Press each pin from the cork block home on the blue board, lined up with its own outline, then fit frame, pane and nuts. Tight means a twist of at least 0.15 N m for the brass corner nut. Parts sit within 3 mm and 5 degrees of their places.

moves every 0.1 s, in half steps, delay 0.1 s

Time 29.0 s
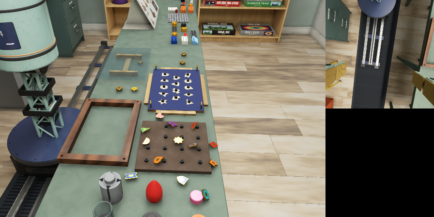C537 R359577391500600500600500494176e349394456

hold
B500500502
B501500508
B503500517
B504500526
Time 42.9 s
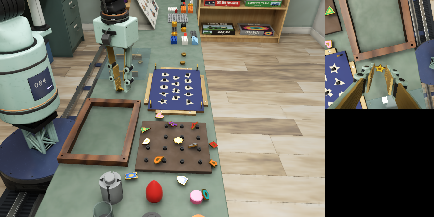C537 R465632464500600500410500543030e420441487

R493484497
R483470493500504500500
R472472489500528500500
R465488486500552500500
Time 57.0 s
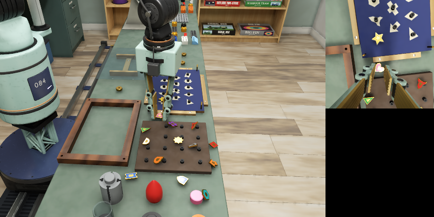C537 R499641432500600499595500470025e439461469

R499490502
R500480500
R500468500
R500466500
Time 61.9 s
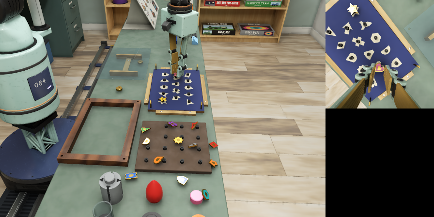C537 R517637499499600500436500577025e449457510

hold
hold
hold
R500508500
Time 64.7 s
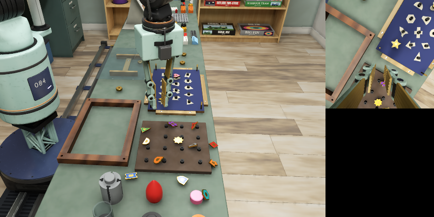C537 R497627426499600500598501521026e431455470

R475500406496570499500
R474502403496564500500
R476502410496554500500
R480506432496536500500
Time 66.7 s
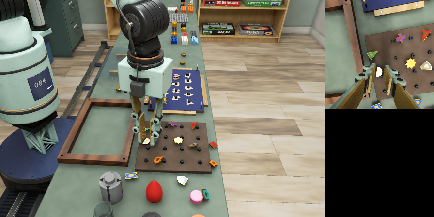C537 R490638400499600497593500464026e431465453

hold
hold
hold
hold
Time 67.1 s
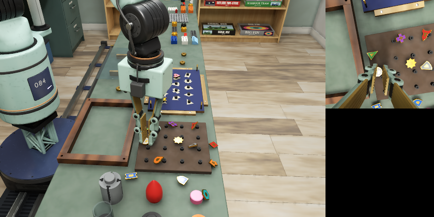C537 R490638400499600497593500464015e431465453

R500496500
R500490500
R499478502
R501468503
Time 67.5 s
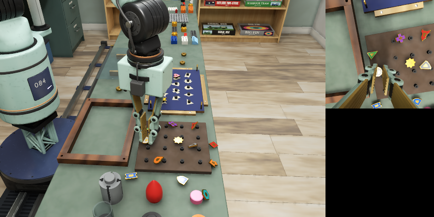C537 R490636400499600497593500464015e430463454

R502466501
R501472498
R500484500
R500494500
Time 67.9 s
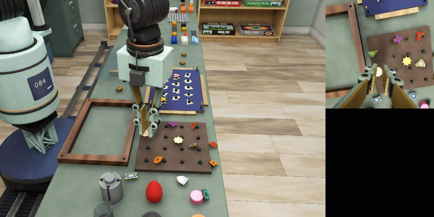C537 R490629400499600497593500464015e428460456

R500500500
hold
hold
R503492514500498500500
R504484532500490500500
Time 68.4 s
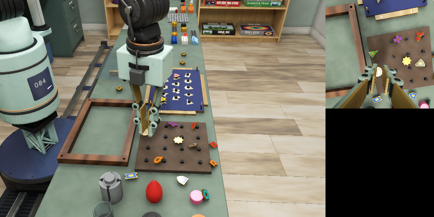C537 R490629401499600498594500465015e428460456

R509486564500476500500
R513494590501460503500
R514498605503446503500
R515498607505438504500
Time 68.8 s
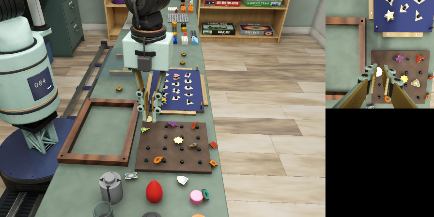C537 R493627419499600496600501493015e429455467

R514498605506434502500
R515502601506434502500
R513500596506434500500
R513500596506434500500
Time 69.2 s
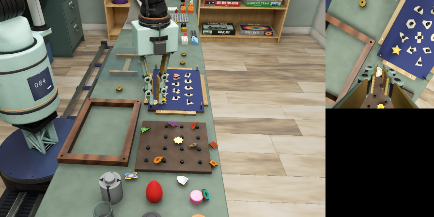C537 R496627442499600497591503542015e431451480

R512500593506434502500
R513502596506434502500
R515500597506434502500
R513498600504434500500
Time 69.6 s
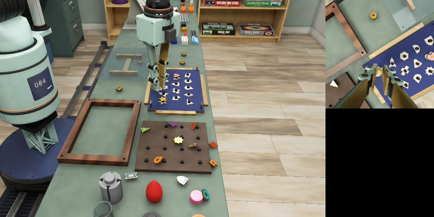C537 R498627463498600497559503581015e434448491

R516500606504436500500
R516502610506438500500
R515512603506446502500
R513520585506458502500
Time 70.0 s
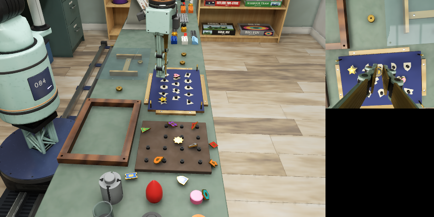C537 R501628485499600497517503599015e436447504

R510528551504476500500
R503530520504490500500
R499518502
R501506498
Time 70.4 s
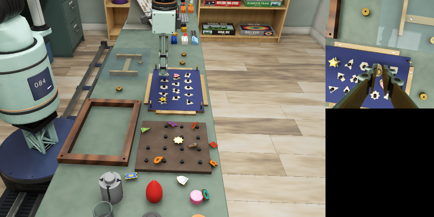C537 R503633492498600499504501600015e440450507

hold
R500502500
hold
hold
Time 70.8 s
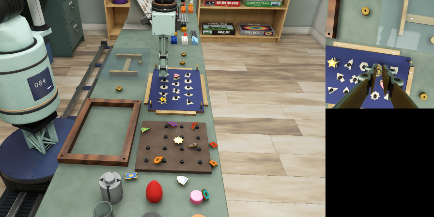C537 R503633492499600499505501600015e440450507

R498508499501500498500
R498516499
R500518500
R500514500
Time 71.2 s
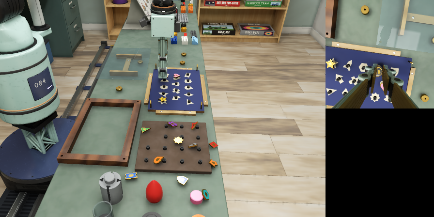C537 R502636492499600500505500600015e442451506

R500512500
R500514500
R500518500
R500520500
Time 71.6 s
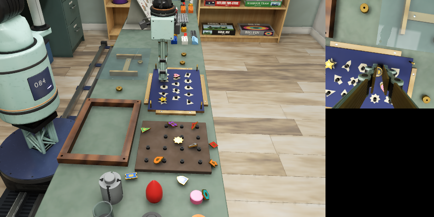C537 R502638492500600500505500600015e443452506

hold
hold
R500508500
R500504500499500502510
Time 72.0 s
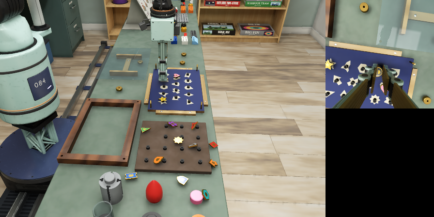C537 R502638492500600500505500600015e443452506

R500504500500500500507
hold
hold
R500496500
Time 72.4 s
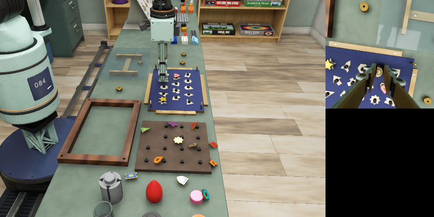C537 R502639492500600500505500600022e443453506

R500478500
R502460494499498502500
R505450465499488502500
R508452432500476500515
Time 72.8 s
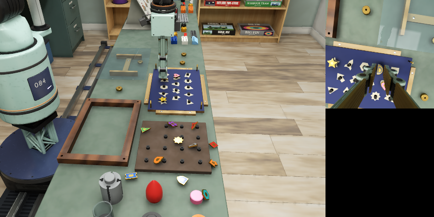C537 R503631489500600499501501600022e439449505

R509470398502466501500
R514490380500458500500
R515504372499454502500
R512500373497450501500
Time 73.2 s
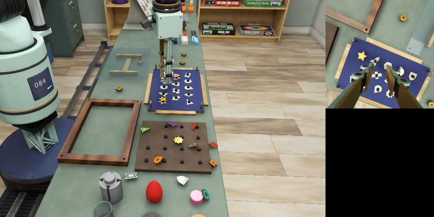C537 R506627465499600501471499596037e437451491

R513502372496446500500
R513502372496446499500
R513502372496446499500
R513502372494446498500
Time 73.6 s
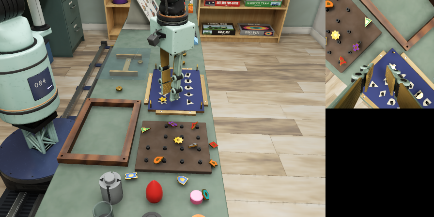C537 R509627438499600501435498576037e438457476

R515502372494450500500
R514502374494454500500
R511504386496462499500
R509504402496472499500
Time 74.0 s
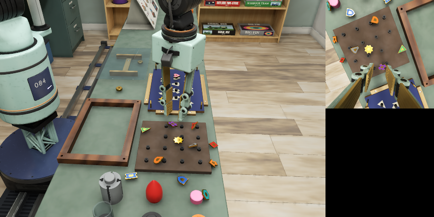C537 R512627411499600501413499549037e439465461

R507508429494482498500
R506510457494490498500
R503506482
hold
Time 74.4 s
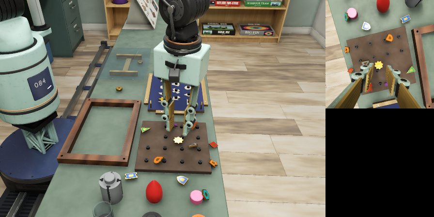C537 R513629400499600500409499541037e439470455

hold
hold
R501516498500500500500
R503530499
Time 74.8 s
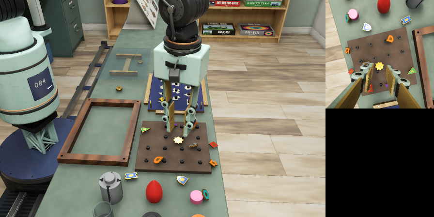C537 R513629400500600499409500541037e440470456

R503538499502500501500
R500530500
R500526500
R500518500
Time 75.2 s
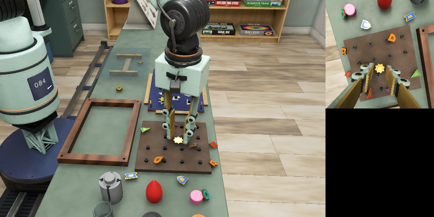C537 R513636400499600500409499541037e442474453

R500508500
hold
hold
R500500500500498500462
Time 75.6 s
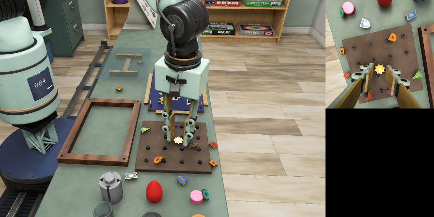C537 R513637400499600500409500541037e443475453

hold
hold
hold
hold
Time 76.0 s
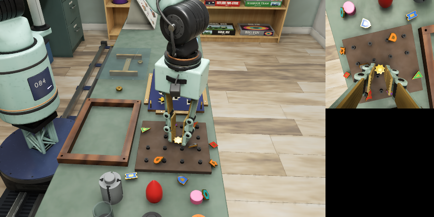C537 R513638400499600500408500540028e443475453

hold
R500498500
R500492500
R500484500
R500474500
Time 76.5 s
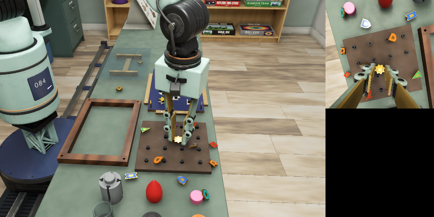C537 R513636400499600500408500540028e442474454

R500466500
R500468500
R500478500
R500490500
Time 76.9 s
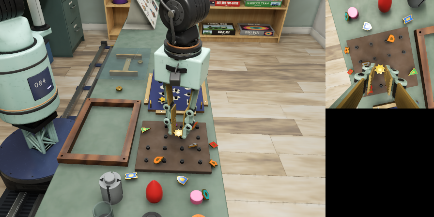C537 R513630400500600500408500540028e440470455

hold
hold
R503492514
R506484533
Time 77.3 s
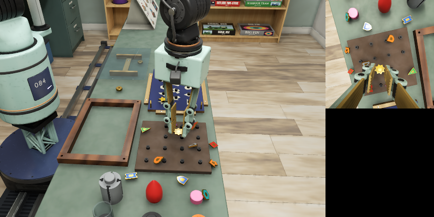C537 R513629401499600500408499540028e440470456

R511484563
R516494588500502500500
R518500606
R520500616
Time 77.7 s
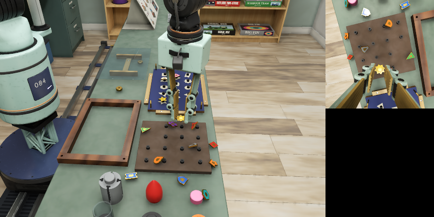C537 R517627419500600499409501541028e441464467

R520500622502500501500
R520500622
R520498622
R520502620504502501500
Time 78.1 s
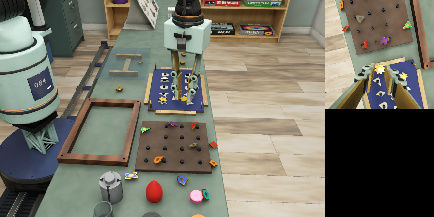C537 R521627446500600497409501541028e444459483

R520502620
R520500620
R520500620
R521502619503500499500
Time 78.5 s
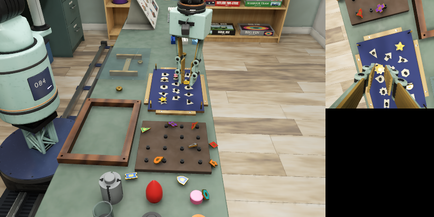C537 R525627473499600497409501542028e447457498

R518510604
R514520583
R508530549
R503530519504502500500
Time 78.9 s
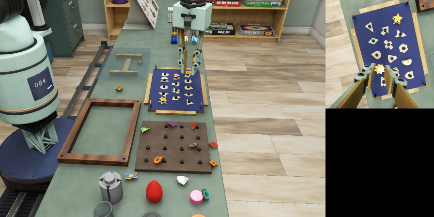C537 R528631491499600497409501542028e450458508

R502520501
hold
hold
hold
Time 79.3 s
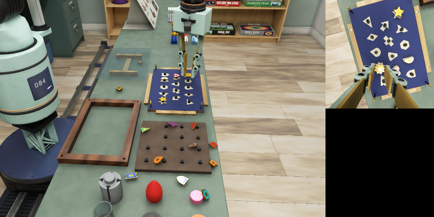C537 R528633491500600499410500543028e452460507

R500508500
R502516501499500502500
R502520501
R500516500
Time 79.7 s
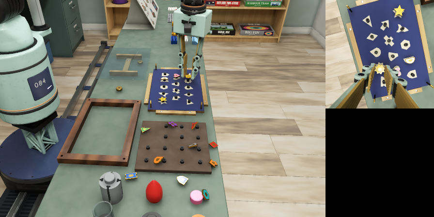C537 R528636491499600498410499543028e454462507

R500512500
R500514500
R500518500
R500522500
